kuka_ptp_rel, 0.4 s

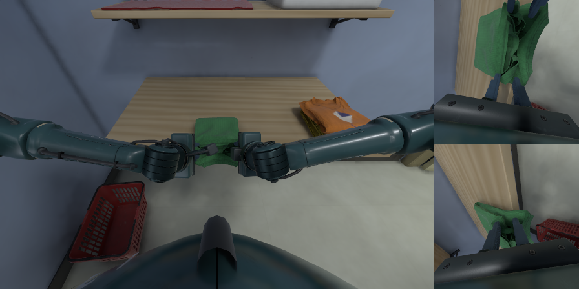R joints 89 35 -110 126 -155 72 14, 475 -66 811, 74 17 -65, -65 -1 -76, 27. L joints 87 36 -108 127 24 -72 13, 470 68 811, 74 -19 -65, -66 0 -75, 27. Torso joints 269. Base. Head 0 45. Camera 111 0 1199, 71 0 -71, 0 -100 0

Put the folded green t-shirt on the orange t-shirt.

R: PTP_REL {A1 1.81, A2 0.60, A3 1.58, A4 1.48, A5 6.47, A6 0.15, A7 -1.59}
L: PTP_REL {A1 1.85, A2 0.52, A3 1.71, A4 1.39, A5 6.95, A6 -0.27, A7 -1.62}
